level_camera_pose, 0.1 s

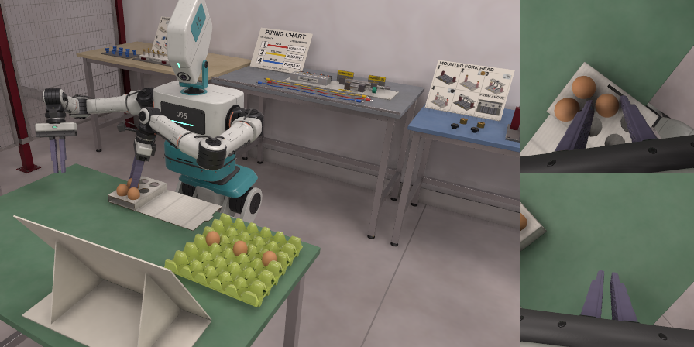R -695 724 1428, 8 92 -38, -98 0 -20, 13. L -433 762 1421, -29 95 -9, -30 0 95, 49. Base. Camera 1613, 2 45 89, 100 -4 0
R326681607508592462402500480013 L392691605471595491470500595049 B500500500

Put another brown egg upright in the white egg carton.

L392689605471595491470500595055
